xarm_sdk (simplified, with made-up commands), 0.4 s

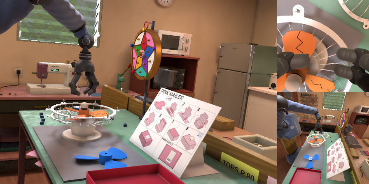R 677 8 1047, 1 0 -100, 74 68 1, 40, tips 0 -32 159, 15 30 160, -15 30 160. Base. Camera 639 -1498 1333, 20 97 -16, 98 -19 10
arm.set_servo_cartesian([677.3, 8.4, 1047.3, 179.6, 0.2, 132.5])
arm.set_gripper_position(222)
arm.move_thumb(0.0, -32.0, 158.6)
arm.move_index(15.2, 30.4, 160.3)
arm.move_middle(-15.2, 30.1, 160.0)
base.move(0.0, 0.0, 0.0)

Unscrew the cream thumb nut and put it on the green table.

arm.set_servo_cartesian([682.7, -83.2, 1057.3, 179.9, -0.1, 102.8])
arm.set_gripper_position(223)
arm.move_thumb(0.0, -31.8, 158.7)
arm.move_index(15.2, 30.7, 160.4)
arm.move_middle(-15.2, 30.0, 160.1)
base.move(0.0, -0.1, 0.0)
